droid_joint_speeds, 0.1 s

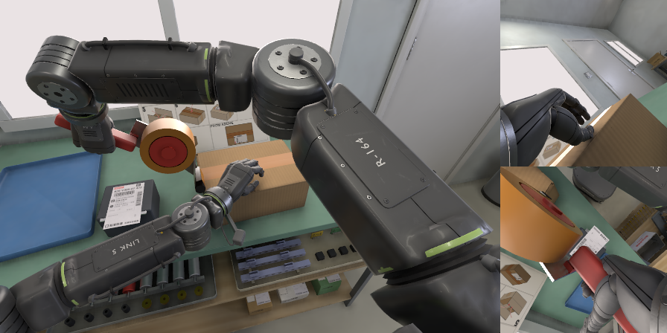R joints 108 4 -98 69 85 -73 -96, 636 43 1064, 89 -12 -43, -38 29 -88, 16, tips -14 -3 99, 17 26 73, 4 26 68, -7 22 65, -17 24 65. L joints 63 10 -88 93 -28 -23 92, 494 -227 941, 39 -69 -61, -31 52 -79, 10, tips 14 -30 103, 18 -52 105, 3 -53 105, -11 -53 102, -23 -55 92. Torso joints 668. Base. Head -26 41. Camera 125 -32 1346, 68 -33 -66, -43 -90 0

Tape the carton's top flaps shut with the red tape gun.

[0.00, -0.01, -0.01, -0.01, 0.01, 0.00, 0.00, 0.81, 0.000, 0.000, 0.000, 0.000, 0.000, 0.000, 0.000, 0.000, 0.000, 0.000, 0.000, 0.000, 0.000, 0.000, 0.000, 0.00, 0.01, 0.00, 0.00, 0.00, 0.01, 0.00, 0.45, 0.000, 0.000, 0.000, 0.000, 0.000, 0.000, 0.000, 0.000, 0.000, 0.000, 0.000, 0.000, 0.000, 0.000, 0.000, 0.000, 0.000, 0.000, 0.00, 0.00, 0.00]
